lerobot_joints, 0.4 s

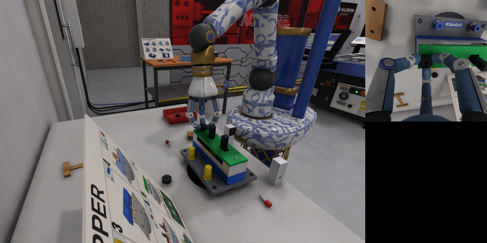R joints -10 16 -10 107 14 55 -55, 490 49 123, 5 15 -99, 67 73 15, 23, tips 0 -19 146, 17 10 147, -16 10 146. Torso joints 488. Base. Camera 899 411 394, -60 -67 -44, -75 66 2
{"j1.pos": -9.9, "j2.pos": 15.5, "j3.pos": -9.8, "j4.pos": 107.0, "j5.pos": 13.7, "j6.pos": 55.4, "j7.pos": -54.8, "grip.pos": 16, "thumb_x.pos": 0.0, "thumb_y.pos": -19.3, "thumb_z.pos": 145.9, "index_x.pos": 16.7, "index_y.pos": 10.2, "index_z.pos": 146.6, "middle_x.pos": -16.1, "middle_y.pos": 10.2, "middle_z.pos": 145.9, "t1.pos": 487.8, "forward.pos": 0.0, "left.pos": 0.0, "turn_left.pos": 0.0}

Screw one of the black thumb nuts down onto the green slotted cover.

{"j1.pos": -16.0, "j2.pos": 16.0, "j3.pos": -17.1, "j4.pos": 106.9, "j5.pos": 16.1, "j6.pos": 56.0, "j7.pos": -4.9, "grip.pos": 5, "thumb_x.pos": 0.0, "thumb_y.pos": -14.8, "thumb_z.pos": 144.5, "index_x.pos": 9.9, "index_y.pos": 6.8, "index_z.pos": 143.7, "middle_x.pos": -12.5, "middle_y.pos": 6.0, "middle_z.pos": 144.1, "t1.pos": 487.8, "forward.pos": 0.1, "left.pos": 0.0, "turn_left.pos": 0.0}
